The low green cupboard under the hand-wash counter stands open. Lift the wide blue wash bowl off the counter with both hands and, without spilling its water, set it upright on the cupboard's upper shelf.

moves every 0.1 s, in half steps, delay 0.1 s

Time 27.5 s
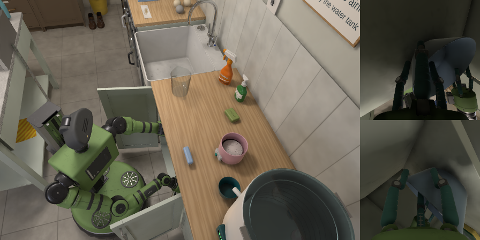C555 R539858368579560492439579496053e437816331 L562859414507590456550459424054e489809451

R465472501499508498500 L493442536490516501500
R458468501499510498500 L482450527490514501500
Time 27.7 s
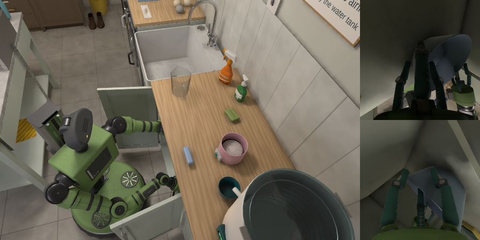C555 R536856368580560491440580497053e436818329 L562854418505588453547456423054e490807453

R456466502500508500500 L463466514490514501500
R456470500502508499500 L440482503490514501500
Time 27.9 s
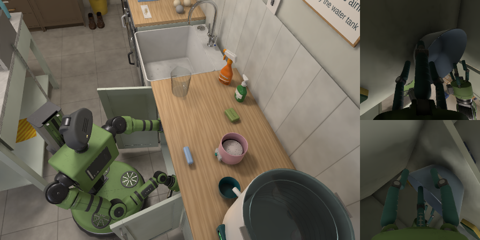C555 R533853368580560489440580499053e435819328 L561850420503587450544454423054e489806455

R458472499501510497500 L413492491491514503500e445542556
R459476497501512497500 L391496483489516504500e430548563
